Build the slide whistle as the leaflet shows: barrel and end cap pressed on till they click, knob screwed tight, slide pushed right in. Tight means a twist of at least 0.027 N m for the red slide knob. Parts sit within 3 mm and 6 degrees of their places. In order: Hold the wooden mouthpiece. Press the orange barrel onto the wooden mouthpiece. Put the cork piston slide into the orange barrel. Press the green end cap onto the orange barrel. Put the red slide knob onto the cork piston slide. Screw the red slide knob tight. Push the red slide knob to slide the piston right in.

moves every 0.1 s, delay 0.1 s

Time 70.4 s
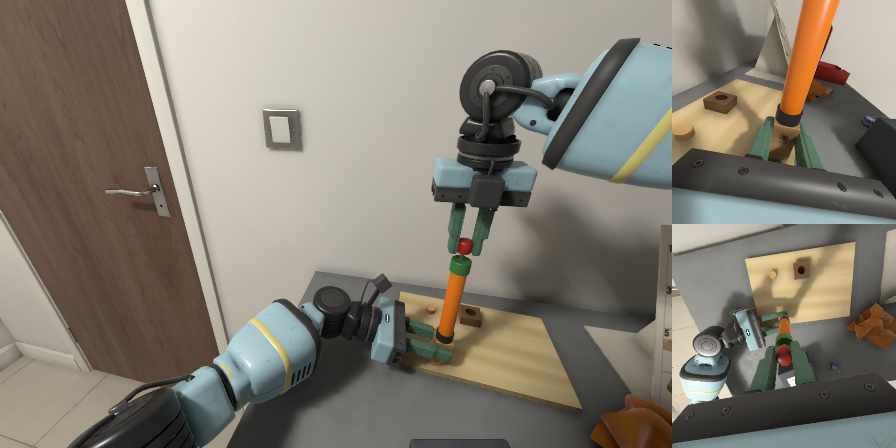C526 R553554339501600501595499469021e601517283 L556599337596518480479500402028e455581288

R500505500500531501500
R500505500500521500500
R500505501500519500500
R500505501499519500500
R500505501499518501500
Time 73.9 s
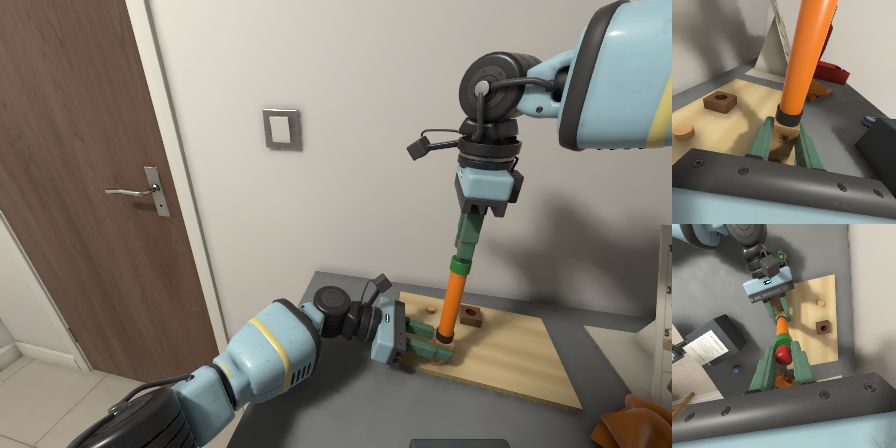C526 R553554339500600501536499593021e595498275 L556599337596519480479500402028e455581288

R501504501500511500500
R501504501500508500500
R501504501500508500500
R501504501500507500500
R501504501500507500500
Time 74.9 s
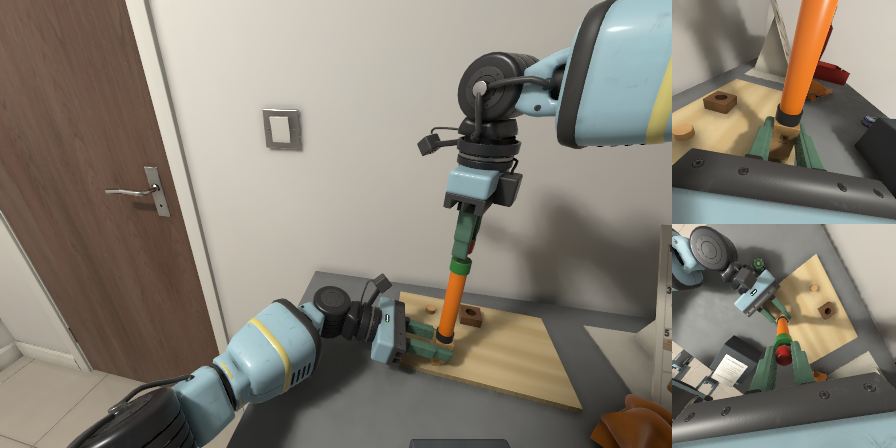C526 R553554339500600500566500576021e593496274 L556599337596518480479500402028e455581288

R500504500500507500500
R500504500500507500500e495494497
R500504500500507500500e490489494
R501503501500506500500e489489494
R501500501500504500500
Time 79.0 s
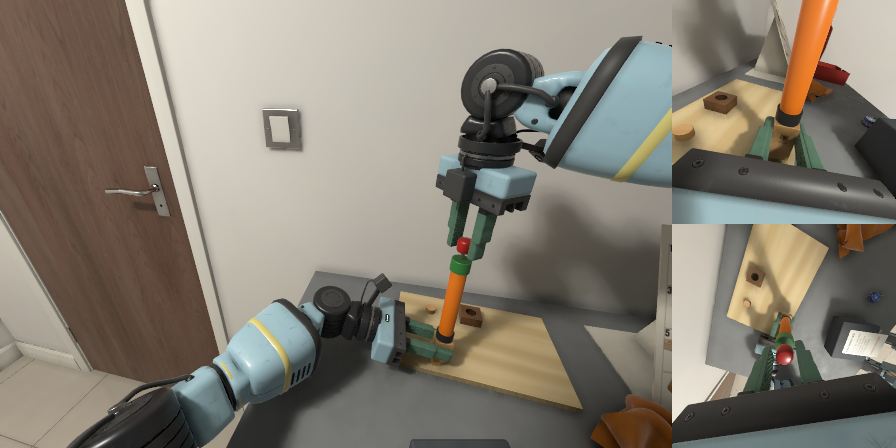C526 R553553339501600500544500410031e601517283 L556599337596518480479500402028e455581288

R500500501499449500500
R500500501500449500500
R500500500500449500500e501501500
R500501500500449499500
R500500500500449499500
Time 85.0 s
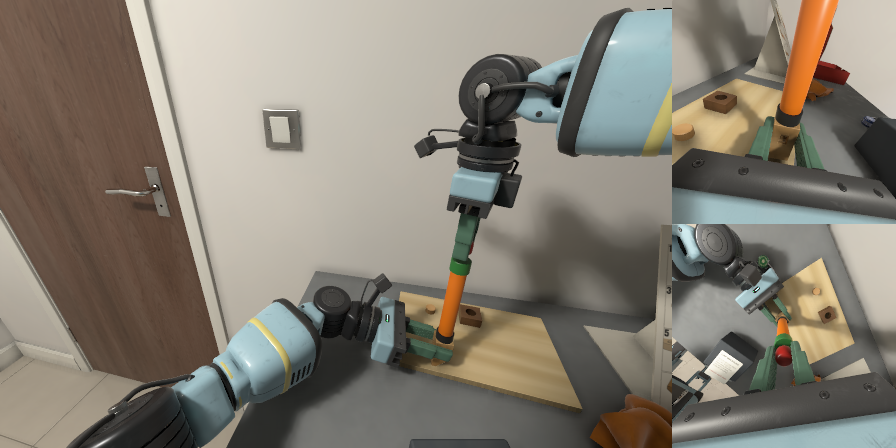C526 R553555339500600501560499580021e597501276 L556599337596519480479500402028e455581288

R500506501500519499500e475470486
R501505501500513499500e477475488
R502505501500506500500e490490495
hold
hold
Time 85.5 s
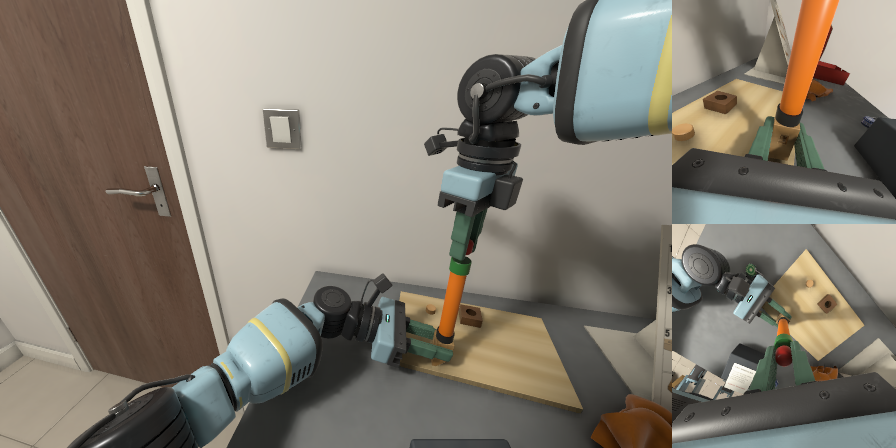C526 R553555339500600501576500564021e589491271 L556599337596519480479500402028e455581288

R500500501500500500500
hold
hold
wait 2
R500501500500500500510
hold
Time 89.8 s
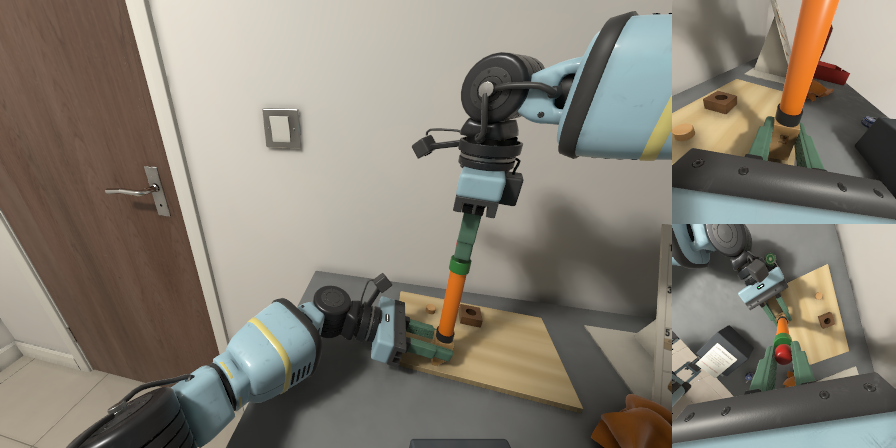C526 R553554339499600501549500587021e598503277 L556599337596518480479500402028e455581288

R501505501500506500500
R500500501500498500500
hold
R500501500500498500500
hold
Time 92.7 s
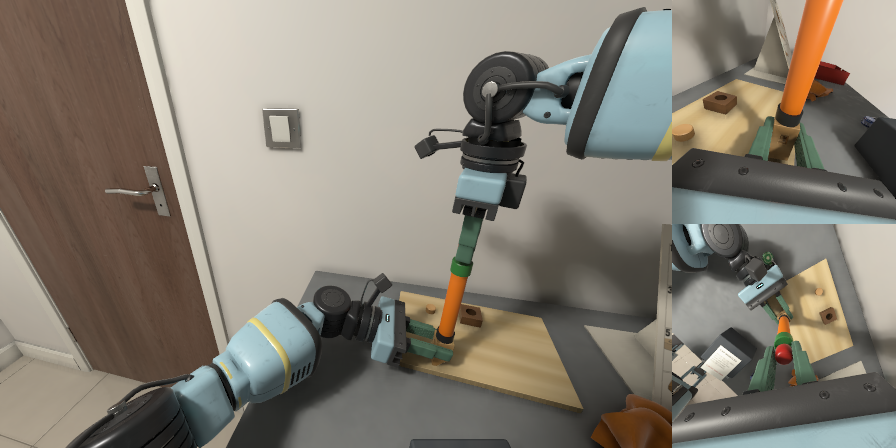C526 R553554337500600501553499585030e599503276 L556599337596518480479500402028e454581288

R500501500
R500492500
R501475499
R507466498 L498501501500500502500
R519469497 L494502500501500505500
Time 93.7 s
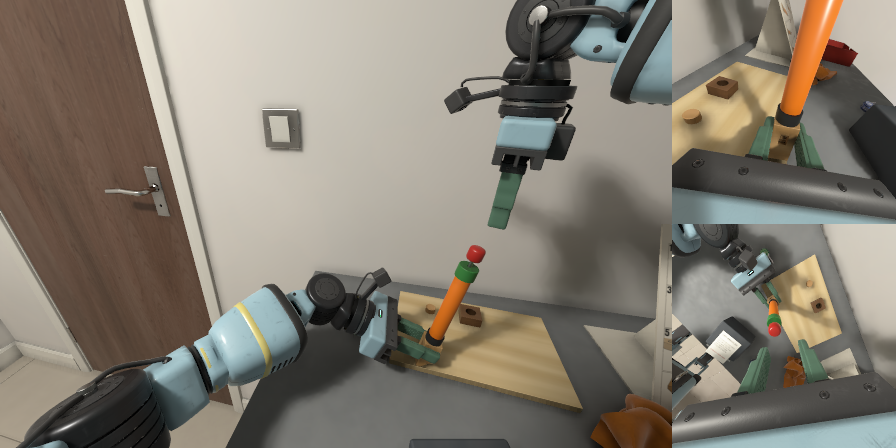C526 R560539336500600501553499585040e601499272 L549600336590538481479500402028e445576291

L477504498503500517500
L477504498504501517500e486473506
L477503498504501517500
L477502499503500517500
L477502498503500517500
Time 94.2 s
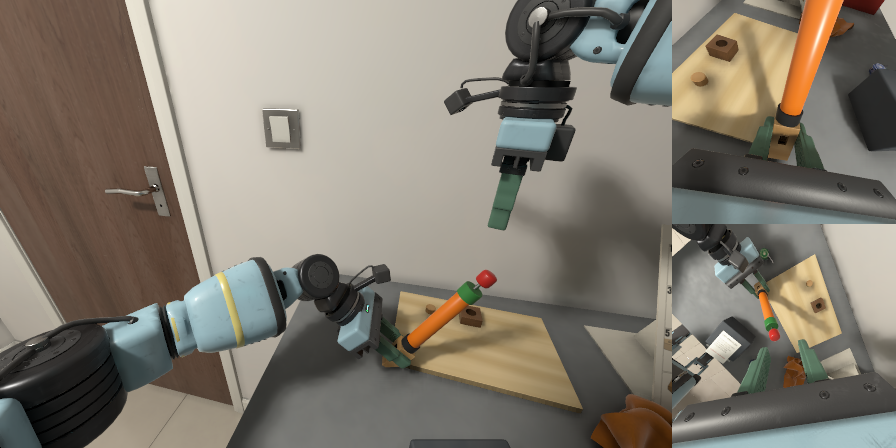C526 R561539336500600501553499585040e601499272 L536603335572567485479500402028e436563295

L476501498504500517500
L476501498504500517500
L477501498503501517500
L477502499503501518500
L476501499503500518500e504478501
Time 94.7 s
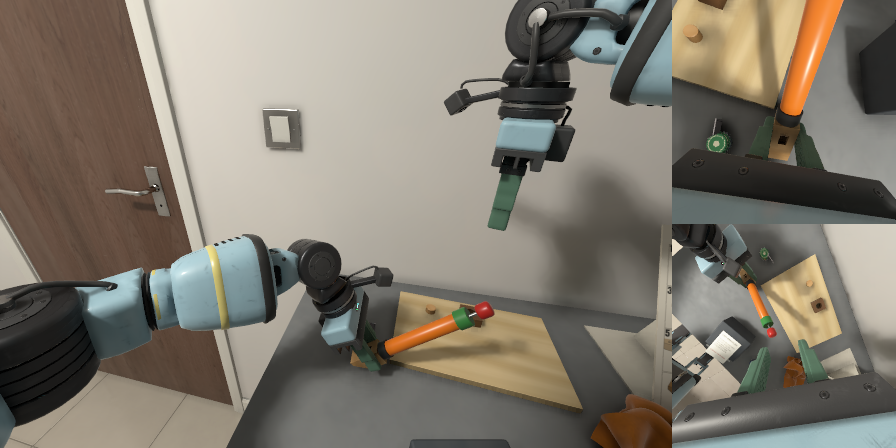C526 R561539336500600501553499585040e601499272 L523604334547588490479501402028e433551296

L476501498503500517500e503478500
L476501498503500517500
L476500498503500517500
L475500498504501517500
L475500498504501517500
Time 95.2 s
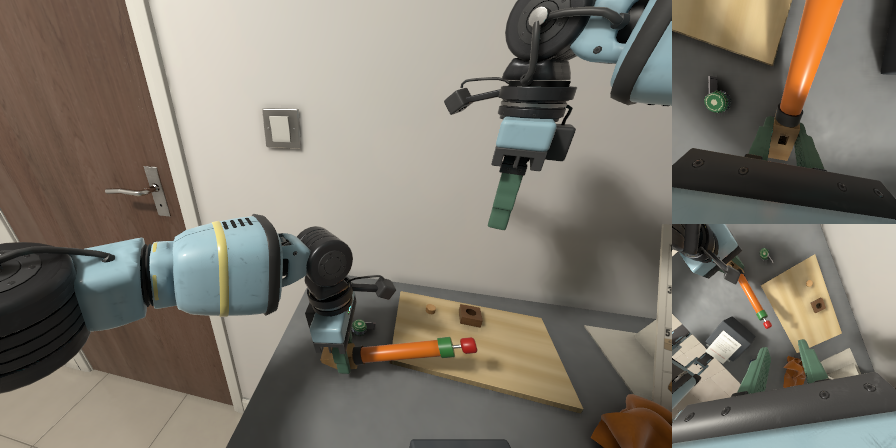C526 R561539336500600501553499585040e601499272 L509605334515599497479500402028e435540296

L476501498503500517500
L477505499503500517500
L483511499503500513500e509496500
L492517499501500506500e507503501
L498517500
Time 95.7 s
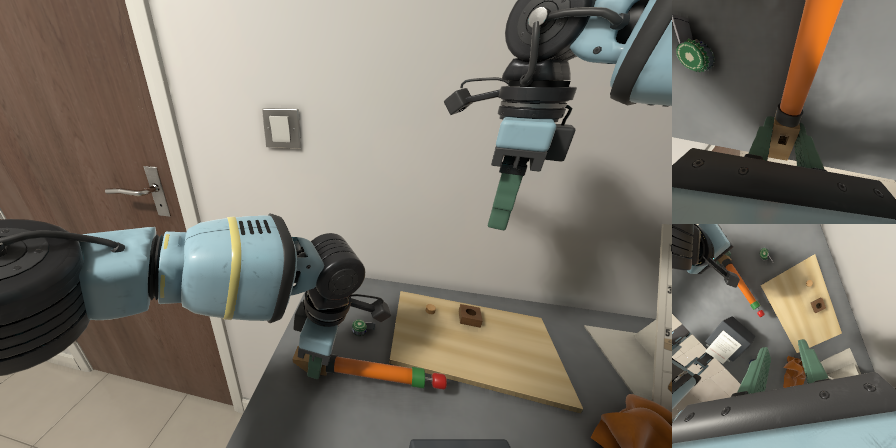C526 R561539336500600501553499585040e601499272 L496608333484599504479500402028e439535296

L500513500
L500509500
hold
hold
hold
hold
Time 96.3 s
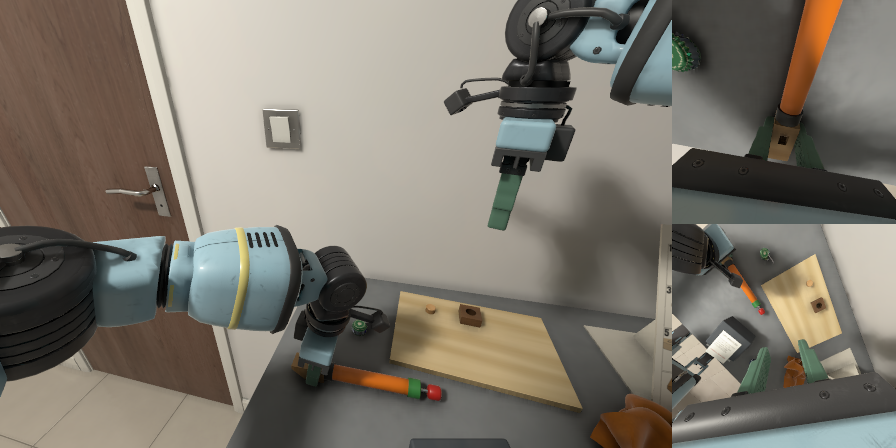C526 R561539336500600501553499585040e601499272 L496611333483598504479500402028e440537296

R500500502
R501500503
hold
R500501502
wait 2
L500506500
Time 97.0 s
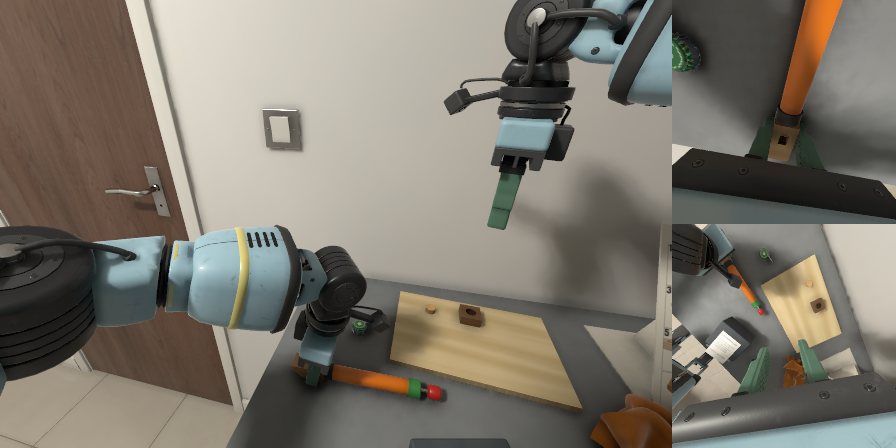C526 R561539337500600501553499585040e601499272 L496611333483598504479500402028e440537296

L500503500
hold
R500500500
hold
hold
L500500500500500500500
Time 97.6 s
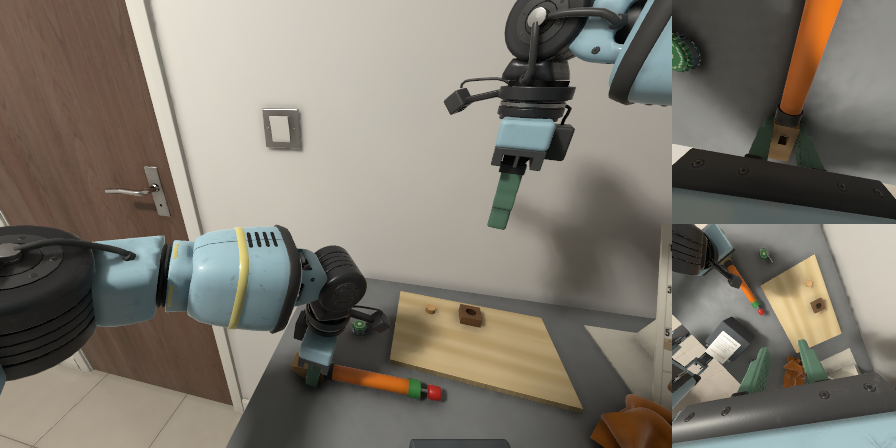C526 R561539336500600501553499585040e601499272 L496611333483598504479500402028e440537296

hold
hold
hold
L500500500500500500522
hold
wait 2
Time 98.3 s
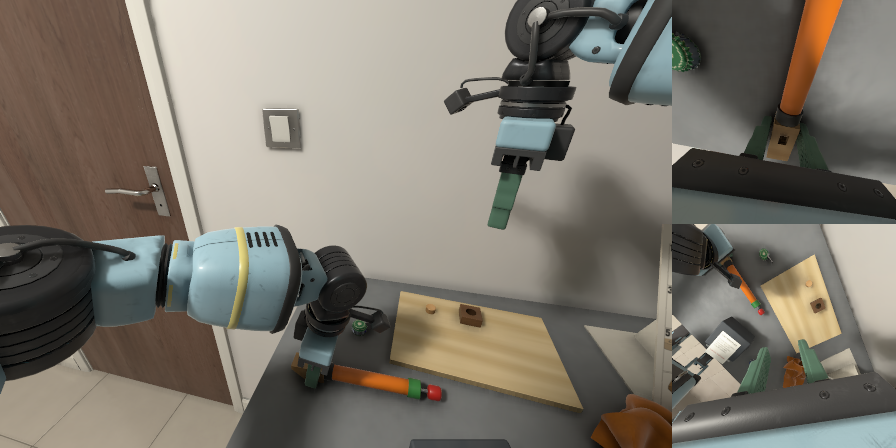C526 R561539336500600501553499585040e601499272 L496611333483598504479500402042e440537296

hold
L500491500
L500480500500500499500
L500471500
L499467500
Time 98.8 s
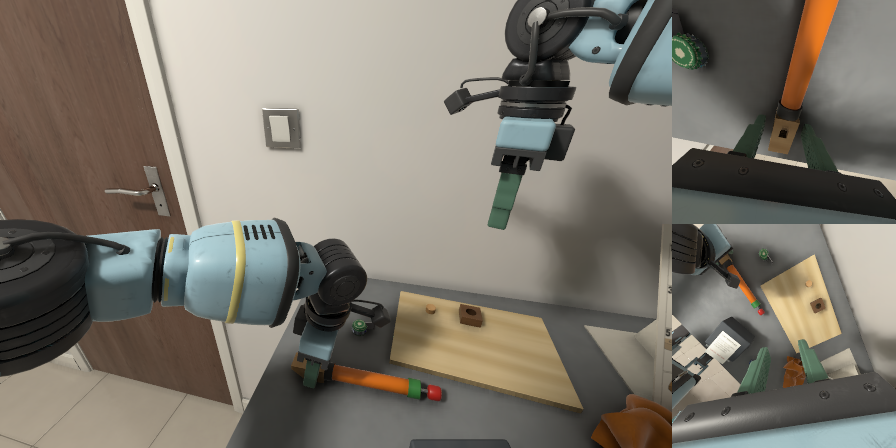C526 R561539336500600501553499585040e601499272 L496607333483599504479500402050e439535295

L500467500
L500470500e500482496
L500481500
L500493500
hold
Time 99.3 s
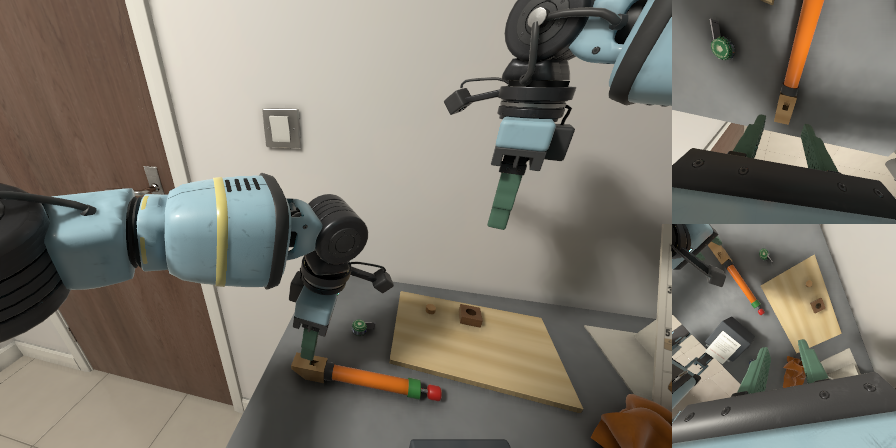C526 R561539336500600501553499585040e601499272 L496591333483599504479501402050e438526294

hold
hold
hold
hold
hold
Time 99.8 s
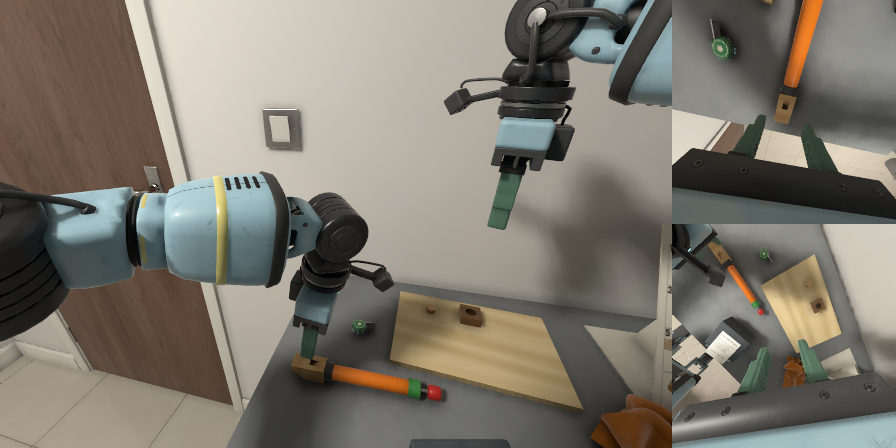C526 R561539336500600501553499585040e601499272 L496591333483599504479500402050e438526294

hold
hold
hold
hold
hold
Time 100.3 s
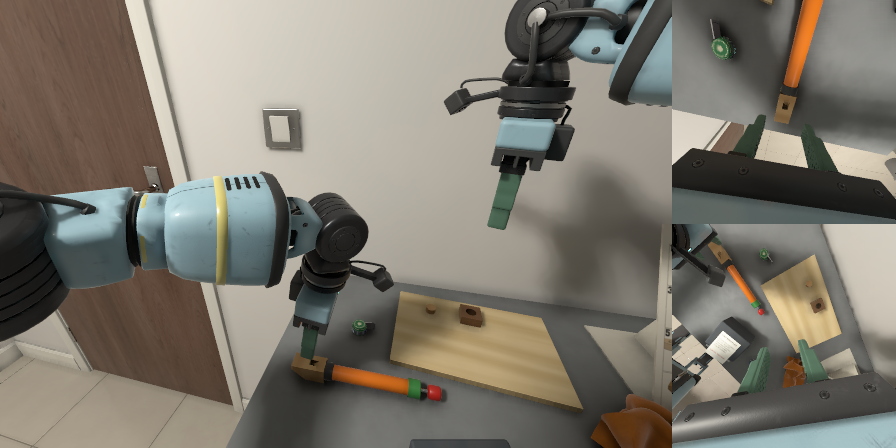C526 R561539336500600501553499585040e601499272 L496591333483599504479500402050e438526294

done
